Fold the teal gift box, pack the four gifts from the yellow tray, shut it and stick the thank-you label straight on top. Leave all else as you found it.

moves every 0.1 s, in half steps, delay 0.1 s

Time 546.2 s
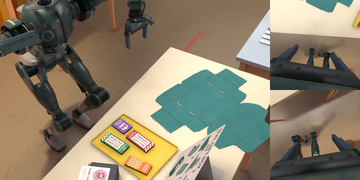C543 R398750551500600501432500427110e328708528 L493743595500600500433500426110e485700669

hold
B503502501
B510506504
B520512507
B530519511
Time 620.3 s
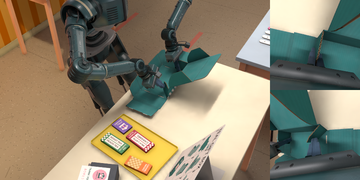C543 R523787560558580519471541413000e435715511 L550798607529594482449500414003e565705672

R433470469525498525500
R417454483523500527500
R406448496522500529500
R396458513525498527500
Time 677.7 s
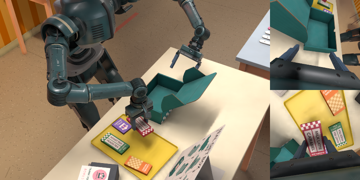C543 R494776490500600500417500444055e423707471 L547772570452573452421488561104e547708663

R501476559500538500500
R502488565502536500500
R503496567502538500500
R501500569502538500500
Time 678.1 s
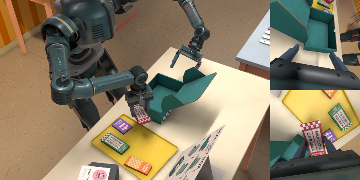C543 R495771503500600500405500468055e427706471 L547772570452573452421488561104e547708663

R503500569500538500500
R510500566500538500500
R518502563502538500500
R529502556502538500500e554504521
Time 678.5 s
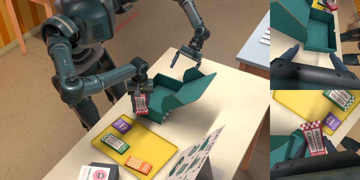C543 R496771517500600500400500495055e434708473 L547772570452573452421488561104e547708663

R538502551500538500500e559504526
R544502550500538500500e561506530
R544504550500536500500e558506532
R546502550500536500500
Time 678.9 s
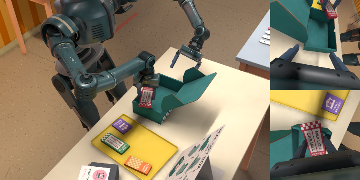C543 R504772528500600500403500522055e446709479 L547772570452573452421488561104e547708663

R546502548500538500500
R544514548502538500500
R541532546502534498500
R528564532500522498500
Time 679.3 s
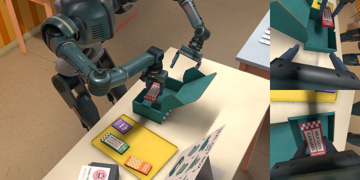C543 R514774538499600500412499548055e458711486 L547772570452573452421488561104e547708663

R514588514500510500500
R503594504500504500500
R500580502
R500558500
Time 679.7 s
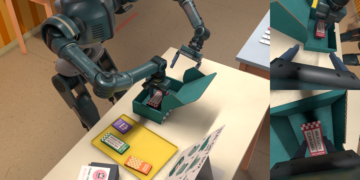C543 R516791541499600500416499555055e462720492 L547772570452573452421488561104e547708663

R500538498
R500520500
R500508500500500500516
hold
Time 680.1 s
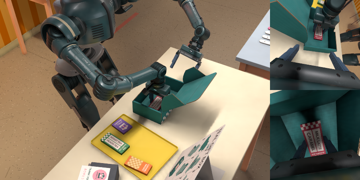C543 R516798540500600500416500555055e462724494 L547772570452573452421488561104e547708663

hold
R500500502
hold
hold
R500494500
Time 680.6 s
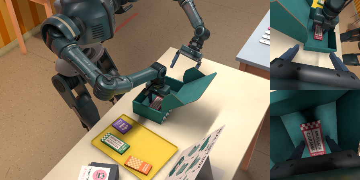C543 R516798541499600500416500555071e462724494 L547772570452573452421488561104e547708663

R500464500
R500430498
R500406498
R497400496500498500497
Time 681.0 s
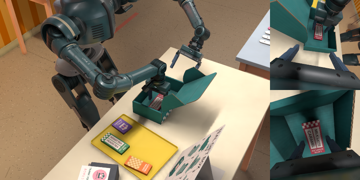C543 R516791541500600500416500554071e462721492 L547772570452573452421488561104e547708663

R484410484500488500500
R470432468500478500500
R459464454500470500500 L500500500
R454486448500466500500
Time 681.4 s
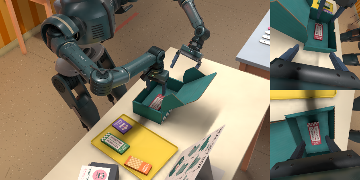C543 R513773537500600500412500548068e459712487 L547772570452573452421488561104e547708663

R448500447500462502500
R449502445500462502500
R451502445500462500500
R451500443500462500500
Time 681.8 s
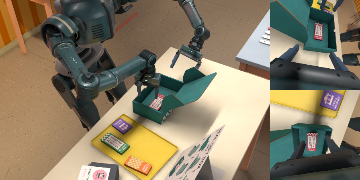C543 R503771526500600500403500523068e446709479 L547772570452573452421488561104e547708663

R451500443498462500500
R451500443498462502500
R451500441500462502500
R451500439500462502500
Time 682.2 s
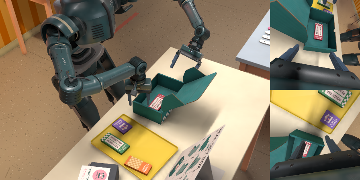C543 R493771515500600500400500496068e432708473 L547772570452573452421488561104e547708663

R453500440500464500500
R453500442500462500500
R453502440500462500500
R453504440498462500500
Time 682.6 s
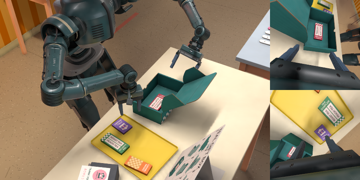C543 R483771502500600500405500469068e416706470 L547772570452573452421488561104e547708663

R455510442498462500500
R457516446500462502500
R460530450500462502500
R463540455500462500500
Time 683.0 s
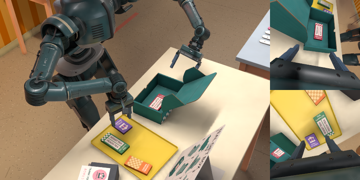C543 R473773490500600500417500444068e403705470 L547772570452573452421488561104e547708663

R467548459500464500500e471498504
R472544464498468500500e481498504
R485526478498480500500e488500502
Re498502502
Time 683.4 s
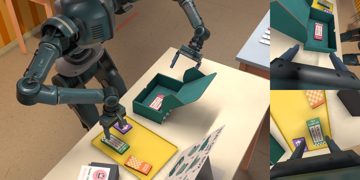C543 R466782482500600500434500425068e396706471 L547772570452573452421488561104e547708663

hold
R502502500
R500504500
R500524502
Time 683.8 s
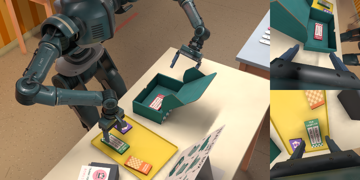C543 R465783481500600500436500423068e395706471 L547772570452573452421488561104e547708663

R500544502
R500554502502498500500
R500550502
R500542502
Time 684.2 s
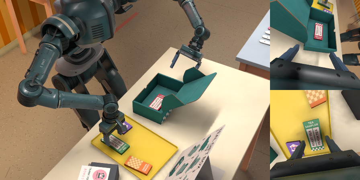C543 R465791481500600500437500423068e397708471 L547772570452573452421488561104e547708663

R500532500
R500518498
hold
hold
